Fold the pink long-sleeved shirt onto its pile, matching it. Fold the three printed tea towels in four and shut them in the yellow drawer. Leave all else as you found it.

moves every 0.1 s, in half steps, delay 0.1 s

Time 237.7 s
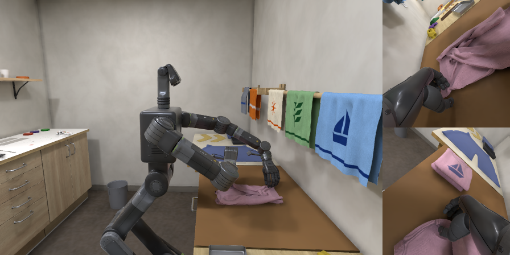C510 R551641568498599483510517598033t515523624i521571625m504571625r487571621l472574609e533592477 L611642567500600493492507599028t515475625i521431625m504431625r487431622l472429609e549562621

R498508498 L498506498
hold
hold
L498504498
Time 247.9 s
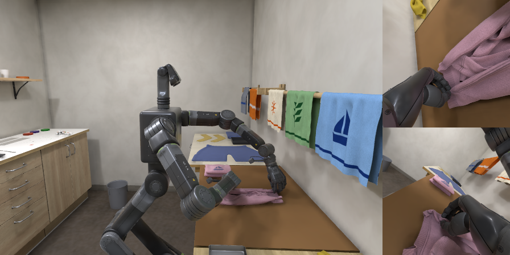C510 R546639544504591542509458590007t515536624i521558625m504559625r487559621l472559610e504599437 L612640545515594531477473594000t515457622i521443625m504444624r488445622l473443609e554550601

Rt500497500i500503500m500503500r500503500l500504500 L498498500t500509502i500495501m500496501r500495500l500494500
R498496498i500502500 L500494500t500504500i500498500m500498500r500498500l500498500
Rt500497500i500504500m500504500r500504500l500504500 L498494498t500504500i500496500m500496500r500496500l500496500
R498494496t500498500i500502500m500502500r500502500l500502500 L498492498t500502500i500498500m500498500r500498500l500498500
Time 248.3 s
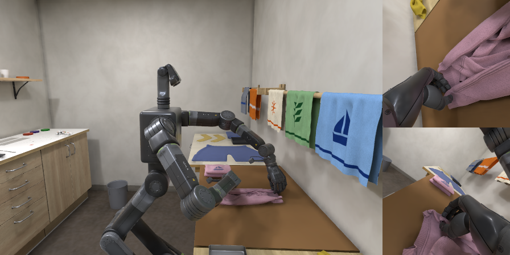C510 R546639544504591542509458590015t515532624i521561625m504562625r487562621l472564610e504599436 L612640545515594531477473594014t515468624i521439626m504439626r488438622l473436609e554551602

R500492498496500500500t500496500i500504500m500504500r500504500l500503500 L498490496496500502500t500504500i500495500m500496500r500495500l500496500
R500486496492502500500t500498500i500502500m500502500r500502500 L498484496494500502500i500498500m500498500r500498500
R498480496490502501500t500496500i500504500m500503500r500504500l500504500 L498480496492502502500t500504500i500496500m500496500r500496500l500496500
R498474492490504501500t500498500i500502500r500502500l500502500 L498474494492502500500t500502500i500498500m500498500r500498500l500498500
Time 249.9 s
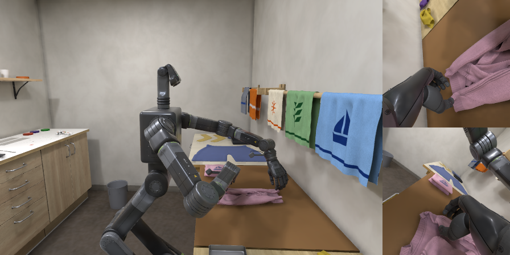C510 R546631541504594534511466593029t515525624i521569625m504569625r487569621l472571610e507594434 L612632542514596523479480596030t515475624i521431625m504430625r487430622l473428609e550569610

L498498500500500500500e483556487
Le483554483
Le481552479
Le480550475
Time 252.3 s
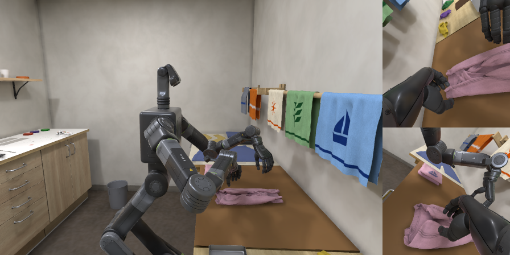C510 R548618525507598520535479591032t515523624i521571625m504570625r487571621l472573610e504584423 L596614556503600505464497593032t515477624i521430625m504429626r487429622l473427609e531602612

R504488468494514500500 L456490531492492506500
R504492470494514500500 L458494527492490502500
R506492470496514502500 L457498525494490500500
R506492470498514502500 L457498523494490498500
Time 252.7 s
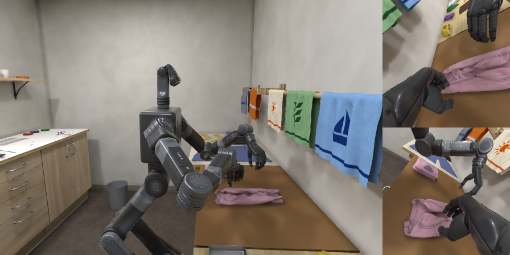C510 R549616518508598515544483588032t515523624i521571625m504570625r487571621l472573610e501580420 L587612562500600500458500591032t515477624i521430625m504429626r487429622l473427609e525606618

R504492468500514500500 L457498523494490498500
R504494468498514500500 L457498523496490496500e457526517
R506494466498516500500 L457500521496490496500e455524515
R506494468498516502500 L455500521496490496500
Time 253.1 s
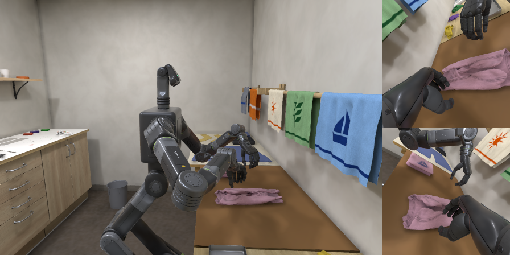C510 R551615512509599514552484584032t515523624i521571625m504570625r487571621l472573610e497578417 L580612566502600496452505587032t515477624i521430625m504429626r487429622l473427609e517610622

R506494468498516500500 L455500521494490498500
R506494468498514500500 L453500519494490498500
R506494468500514500500 L453502519496490498500
R508496465500514502500 L453502517496490496500
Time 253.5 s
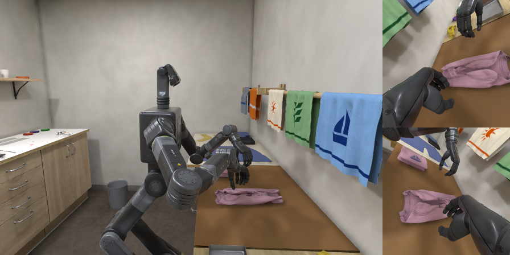C510 R552614505510599512560485578032t515523624i521571625m504570625r487571621l472573610e493575414 L571612570504600493446509584032t515477624i521430625m504429626r487429622l473427609e507614626

R506498466498516502500 L453502517496490498500
R508498465498516500500 L453504515494488498500
R506496472498514500500 L459504513496490498500
R505498482 L472502508
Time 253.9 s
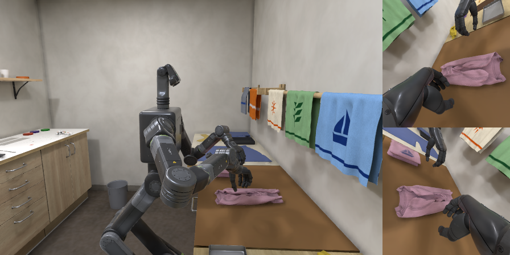C510 R553613499510599510568486572032t515523624i521571625m504570625r487571621l472573610e489572411 L562612573507599490440512579032t515477624i521430625m504429626r487429622l473427609e497617629

hold
L500500502500500500500
hold
hold
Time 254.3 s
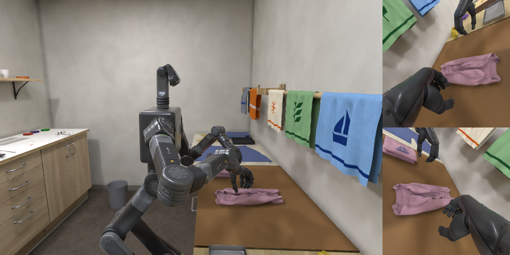C510 R554613496510599510570486570032t515523624i521571625m504570625r487571621l472573610e487571411 L559613574508599489438514578032t515477624i521430625m504429626r487429622l473427609e493618630

hold
hold
R502498502 L500500500
hold
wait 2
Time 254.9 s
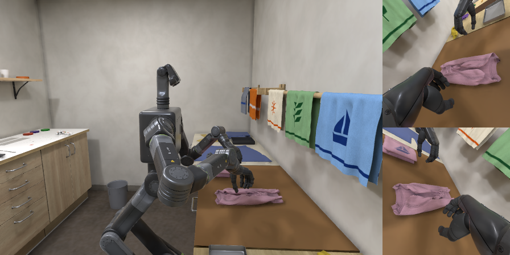C510 R554613496510599510570486570032t515523624i521571625m504570625r487571621l472573610e488571411 L559613574508599489438514578032t515477624i521430625m504429626r487429622l473427609e493618630

B498500500
B488499500
B474498501
B461498501
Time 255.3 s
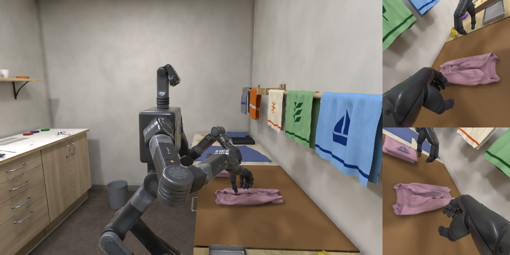C510 R553614496509599510570487570032t515523624i521571625m504570625r487571621l472573610e486571411 L557614574507599489438513578032t515477624i521430625m504429626r487429622l473427609e491618630

L488494501 B457498501
B460498500
B474498500
hold
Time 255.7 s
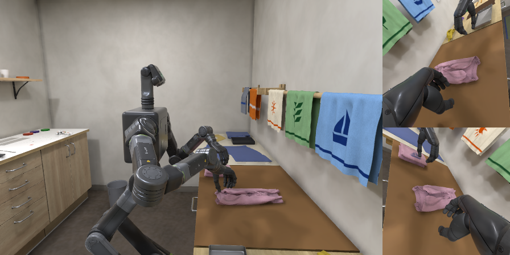C510 R533612496511599510570486570033t515523624i521571625m504570625r487571621l472573610e470571411 L538613574509599489438514578032t515477624i521430625m504429626r487429622l473427609e474619630

hold
hold
hold
hold
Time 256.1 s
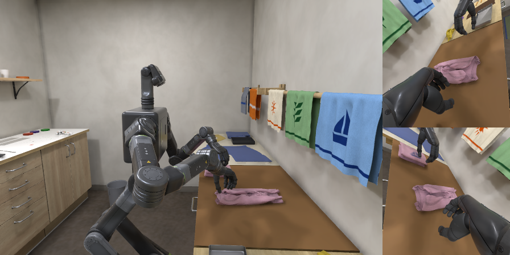C510 R536614496510599510570486570033t515523624i521571625m504570625r487571621l472573610e468571411 L540614574508599489438513577032t515477624i521430625m504429626r487429622l473427609e473618629

hold
hold
R502500500
hold
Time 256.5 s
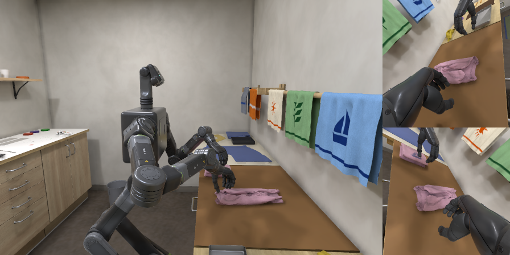C510 R534613496510599510570486570033t515523624i521571625m504570625r487571621l472573610e467571411 L538613574508599489438514577032t515477624i521430625m504429626r487429622l473427609e472618630

hold
hold
hold
L500498500
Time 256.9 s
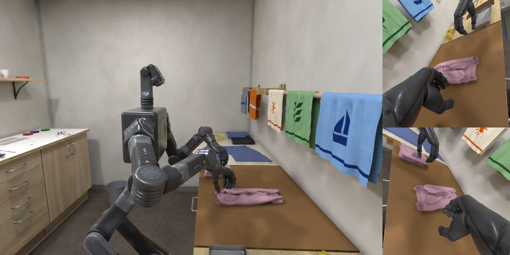C510 R534613496510599510570486570033t515523624i521571625m504570625r487571621l472573610e467571411 L539613574508599489438514577032t515477624i521430625m504429626r487429622l473427609e472618630

L500498494498504498500
L497494486496512496500
L495492476494520492500e504496506
L492488466491526490500e507494510
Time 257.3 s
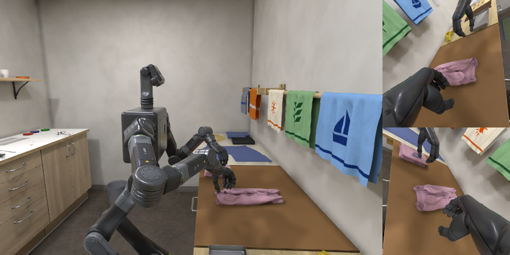C510 R534613496510599510570486570033t515523624i521571625m504570625r487571621l472573610e467571411 L538613572509599487442516580032t515477624i521430625m504429626r487429622l473427609e472619629

L488486459487532489500e507492512
L483480451483538487500e507494510
L479476445479540483500e509492510
L474470439475544481500e509492512
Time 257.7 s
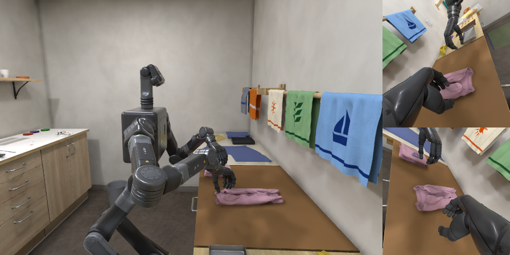C510 R534613496510599510570486570033t515523624i521571625m504570625r487571621l472573610e467571411 L536610563513596477462527589032t515477624i521430625m504429626r487429622l473427609e474617631

L470464438471546480500e511490513
L468458438467546478500e511488515
L464452438461544478500e511486515
L464446442457540479500e511486517
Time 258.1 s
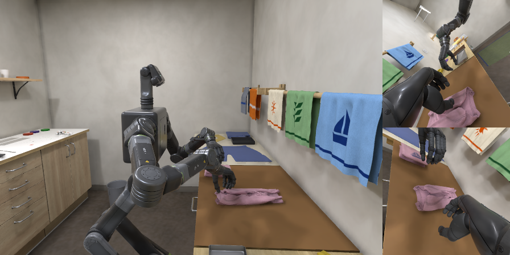C510 R534613496510599510570486570033t515523624i521571625m504570625r487571621l472573610e467571411 L530602550516588454495547588032t515477624i521430625m504429626r487429622l473427609e476615634

L467438446451536481500e513486517
L473434454449528483500e513484519
L482432461445520487500e513484519
L492432468445510491500e513482519
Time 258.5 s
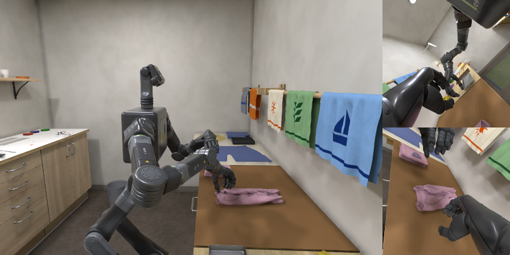C510 R534613496510599510570486570033t515523624i521571625m504570625r487571621l472573610e467571411 L524590539513567427520571568032t515477624i521430625m504429626r487429622l473427609e479612637

L507436478448502497500e513482519
L525444484452492501500e513480519
L542456492458482507500e511480519
L558470499465472512500e511480521
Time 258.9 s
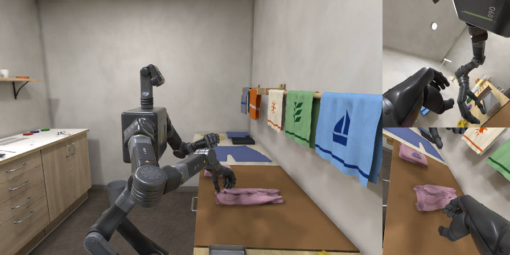C510 R534613496510599510570486570033t515523624i521571625m504570625r487571621l472573610e467571411 L526577534514539409521588542032t515477624i521430625m504429626r487429622l473427609e481609641

L568484504473464516500e511478521
L579498511483460521500e511476523
L583504517493456524500e512470525
L582510525504454528500e514466527
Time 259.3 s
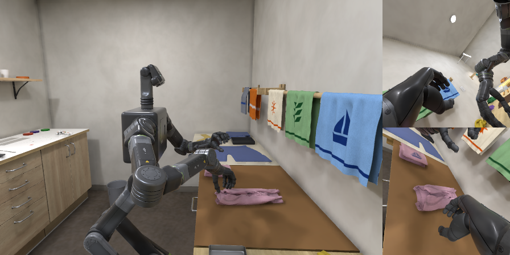C510 R534613496510599510570486570033t515523624i521571625m504570625r487571621l472573610e467571411 L540574535532528409503595530032t515477624i521430625m504429626r487429622l473427609e484604645

L572518532512454531500
L558526535520458535500e512462531
L540536536526464536500e512462529
L524550537534470538500e510460529
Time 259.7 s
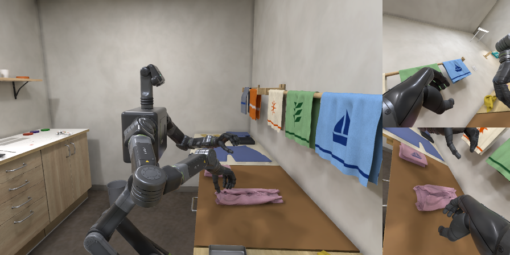C510 R534613496510599510570486570033t515523624i521571625m504570625r487571621l472573610e467571411 L554579541549544424474590535032t515477624i521430625m504429626r487429622l472427609e486598650

L508560538538476536500e508464528
L494564538540484536500e505464524
L480568539542490536500e505466522
L470564542544494533500e503466520
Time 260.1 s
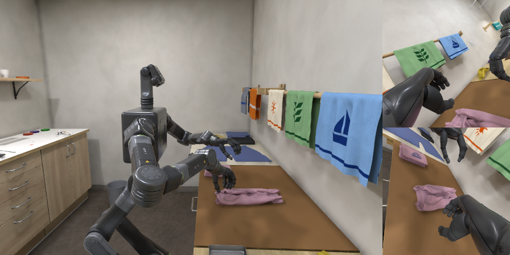C510 R534613496510599510570486570033t515523624i521571625m504570625r487571621l472573610e467571411 L555592549544571446448570549032t515477624i521430625m504429626r487429622l473427609e488591656

L460562540542498532500e503470520
L456554539540502530500e503472516
L454548539536504528500e503476514
L456538535531506524500
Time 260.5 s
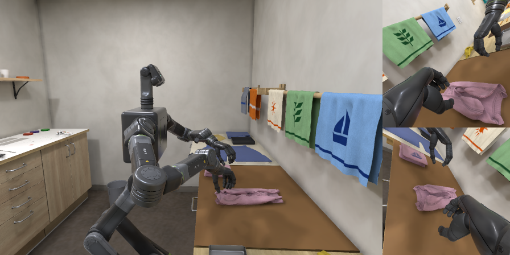C510 R534613496510599510570486570033t515523624i521571625m504570625r487571621l472573610e467571411 L547604557528591468436542564032t515477624i521430625m504429626r487429622l473427609e488585659

L458534533527506520500
L465524526521506515500
L471518522517504513500
L481510515513504509500
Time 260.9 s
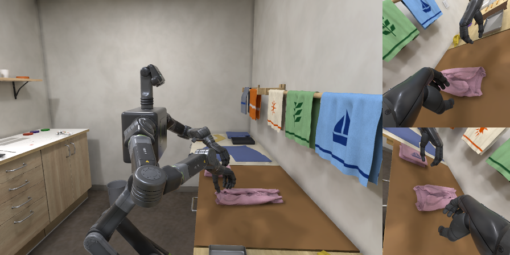C510 R534613496510599510570486570033t515523624i521571625m504570625r487571621l472573610e467571411 L539611563515597483435523572032t515477624i521430625m504429626r487429622l473427609e488581662

L490504507
L496502502
hold
hold
hold
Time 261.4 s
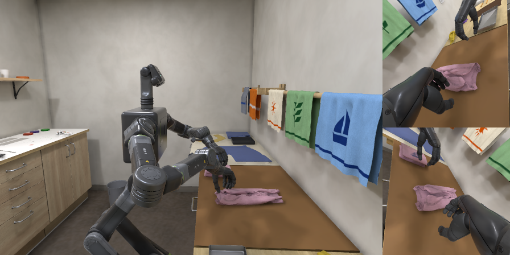C510 R534613496510599510570486570033t515523624i521571625m504570625r487571621l472573610e467571411 L537612565512598487435518574032t515477624i521430625m504429626r487429622l473427609e488579662

R499502512 L500504494500498500500
R499508524500502500500m500501500 L497510486i500499500m500499500r500499500l500499500
R498514538502504500500 L497520476500496500500
R499520546502506498500t500499500l500501500 L496526472500496500500t500501500
R497524550502506498500 L496532468500496500500
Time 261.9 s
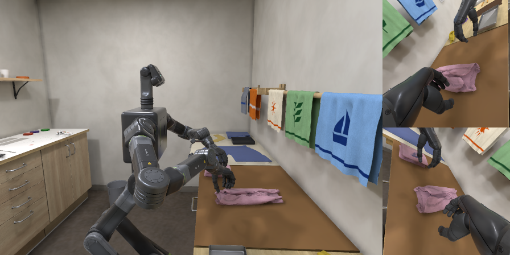C510 R534615500510599510571486569033t515523624i521571625m504571625r487571621l472573610e470574413 L537614563512598487434518573033t515477624i521429625m504429626r487428622l472426609e489582660

R497528552500506498500i500501500m500501500r500501500 L496534468500496500500
R497532548500506500500 L494538468500494500500
R499534544502506498500t500499500l500501500 L496538472500494500500t500501500i500499500m500499500r500499500l500499500
R498536538502506498500 L497540476500494500500
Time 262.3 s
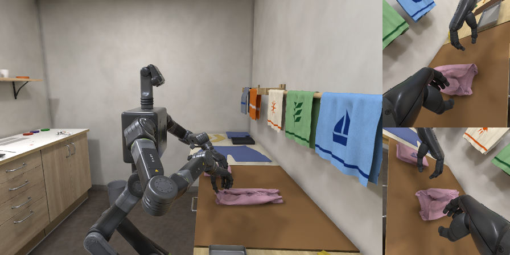C510 R533620510511599510573485566034t515522624i521572625m504572625r487572622l472574610e475584419 L536621557512598487432517571034t515478624i521429625m504429626r487428622l472426609e491589655

R498538534502506498500i500501500r500501500 L499540480500494500500t500501500
R500540528500506498500 L497540482
R499542522500506498500 L499540486500496500500
R501544516 L497544488
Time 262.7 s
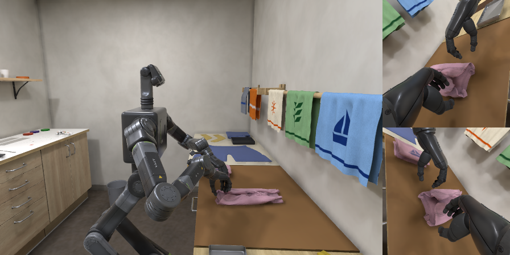C510 R533628516513599511576483563036t514522624i521572625m504572626r487573622l472575610e476592425 L536629552512599488429517568036t515479624i521428625m504428626r487427622l472425609e490596650

R501546512502502500500 L499544490
R502546508 L500542492
R500544506 L502540496
R502538504 L502534498
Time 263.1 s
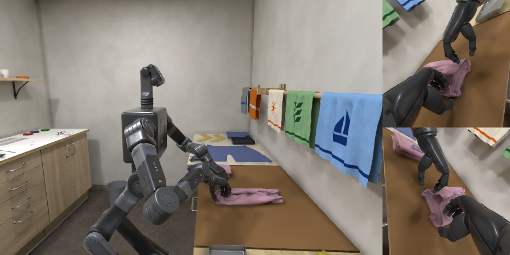C510 R534636519513598511577483561036t514522624i521573625m504572625r487573622l472575610e474597428 L536637550512599488428517568036t515479624i521428625m504428626r487427622l472425609e487600647

R502530502 L502526500
R502518502 L502514500
L500506500
Rt501499500
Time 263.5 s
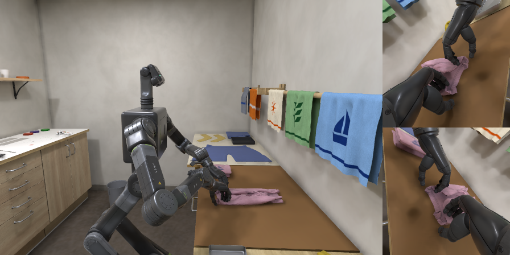C510 R534642519514598511577482561036t514522624i521573625m504572626r487573622l472575610e472599429 L536642550513598488428517568036t515479624i521428625m504428626r487427622l472425609e486601647

hold
Lt501501501
Rt501500501i500499500m500499500r500495500l501496500 Lt501499501i500501500m500501500r500505500l500504500
Rt502505499i500496499m500498499r500493500l501494500 Lt501494499i500504499m500502499r500506500l500506500
Rt502511498i499494499m500497499 Lt502489498i500507499m500504499r500506500l500506500
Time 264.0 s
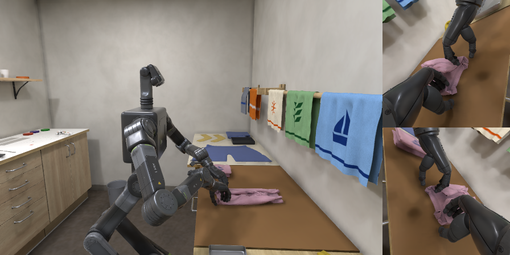C510 R534642519514598511577483562035t514522624i521573625m504572625r487572622l472574610e472599429 L536642550512599488428517568035t514478624i521428625m504428626r487428622l472426609e486602647

Rt502514497i499493499m500496499 Lt502485497i500508499m500505499r500504500l500504500
Rt501508499i500496500l500499500 L502504500t501492498i500504499
Rt501506499i500496499m500497499r500498500l500498500 Lt500493498i500504499m500504499r500503500l500503500
Rt500505499i500496499m500496499r500497500l500496500 L500500500t500496499i500503499m500504499r500503500l500503500
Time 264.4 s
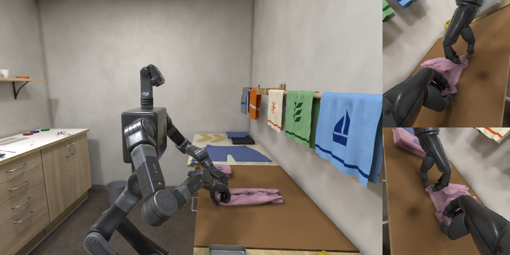C510 R534643519513599511577483561018t516534622i521565624m504568624r487566622l473569610e472600429 L536643550512599488428517568016t516466622i521436624m504432625r487434622l472432609e486602647

Rt500501500i500498500m500497500 Lt500498500i500502500
Rt500503500i500497500m500497500r500497500l500497500 Lt500498500i500502500r500502500l500502500
Rt500503500i500497500m500497500l500498500 Lt500497500i500502500m501503500r500502500l500502500
R500500500t500504499i500496499r500497500l500498500 Li500503500r500502500l500502500
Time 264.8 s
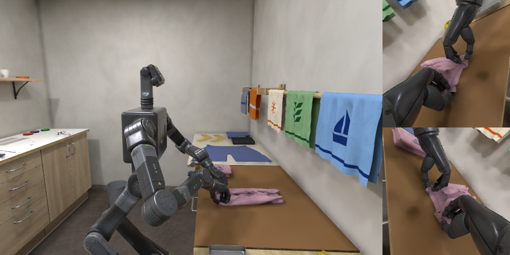C510 R534643519514598511577483561010t516538621i521562624m504564624r487563622l473564610e472600429 L536643550512599488428517568010t516462621i521439624m504435624r487437622l472436609e486602647

Rt500504499i500497499m500497500r500497500l500497500 Lt500497499i500503500m500503500r500502500l500502500
Ri500497499m500497500 Lt500497500i500503500m500503500r500502500l500502500
R500500500i500498500 Lm500504500r500502500l500502500
Rt500502500i500498500m500497500r501498500l500499500 L500502500t500497500i500502500r500502500l500502500
Rt500502500l500498500 Lt500496499i500503499m500504499r500503500l500503500
Rt500502500i500498500m500497500r500498500 Li500504499m500505499r500503500
R500502500t500502499i500498500r500498500l500498500 Lt500496499r500503500l500502500
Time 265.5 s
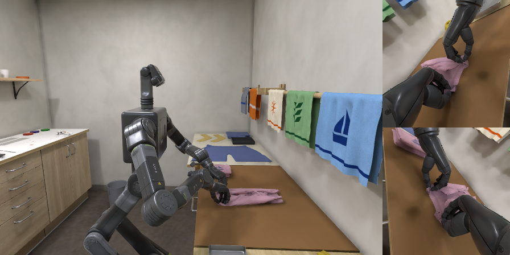C510 R534643519514598511577482561000t516543621i521557623m504560624r488558622l473560610e472600429 L536643550513598488428517568002t516458621i521443624m504439625r487442622l472440609e486602646

Rt500503499i500498500m500497499r500498500l500498500
Rm500497499r500498500 Lt500495498m500504499l501502500
Ri500498500r500498500 Li499504499r500501500
Rm501497500l500499500
Ri500497499
Rt500503500r500499500l500499500 Li500504499
Rm500497499r500498500 Lr500501500
Rl500499500 Lm500504499
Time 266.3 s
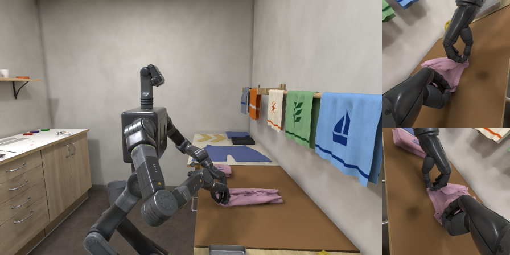C510 R534643520514598511577482561000t516545621i521555624m504558624r487555622l472557610e472600429 L536643550513598488429518568001t516458622i521444624m504441625r487445622l473443609e486602646

Rt500504499i500497499m500497499l500498500
Lt500494498
Rr500499499
Ri499496499 Li500504499l500501500
Rr500499500
Rm500497500r500499500 Lr500501500
Li500505498
Rt501504498i500496499r500498500l500499500
R500496498m500497499 L500496502
R500486498 L500486502
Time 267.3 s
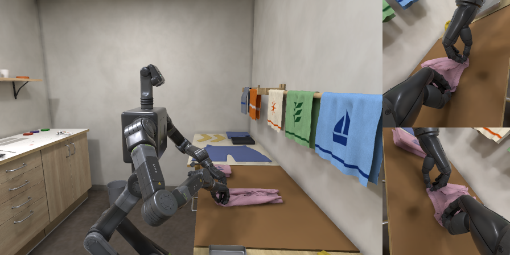C510 R534643520514598511577482562000t515545621i521555624m504556625r487553622l472554610e472600429 L536643550513598488429518568001t516458622i521444624m504441625r487446622l473444609e486602646

R504472498 L504472502
R508458500 L508460502
R510450501e526480494 L512450501
R514446501m500499500 L514444501
